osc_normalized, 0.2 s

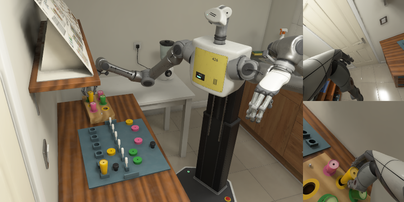R 492 -701 1005, 0 0 -100, 99 -17 0, 31, tips 15 27 134, 27 75 135, 7 74 135, -11 47 60. L 510 483 1426, 0 0 -100, -100 0 0, 104, tips 9 10 133, 25 -112 135, 7 -113 135, -11 -113 131. Base. Camera 1328 794 1901, -60 -63 -49, -73 68 2

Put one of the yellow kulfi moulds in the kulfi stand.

[-0.003, -0.001, -0.068, 0.006, -0.003, 0.000, 0.68, 0.000, 0.000, 0.000, -0.006, 0.004, 0.001, 0.000, 0.000, 0.000, 0.000, 0.000, 0.000, 0.000, 0.000, 0.000, 0.000, 0.000, 0.000, -1.00, 0.000, 0.000, 0.000, 0.000, 0.000, 0.000, 0.000, 0.000, 0.000, 0.000, 0.000, 0.000, 0.000, 0.000, 0.000]
